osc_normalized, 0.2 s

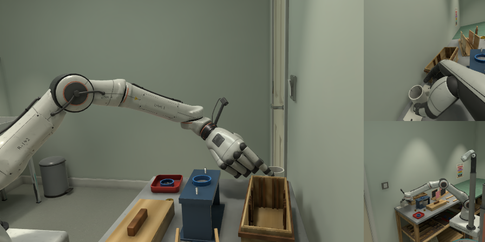R 772 367 913, 75 16 -64, 20 -98 0, 49, tips 21 18 177, 21 115 178, 9 62 105, -14 57 94, -30 56 84. Camera 685 -520 1245, -18 96 -19, 98 17 -6

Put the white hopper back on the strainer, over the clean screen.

[0.034, 0.006, -0.039, -0.001, 0.000, 0.007, 0.28, 0.000, 0.000, 0.000, 0.000, 0.000, 0.000, 0.000, 0.000, 0.000, 0.000, 0.000, 0.000, 0.000, 0.000, 0.000]
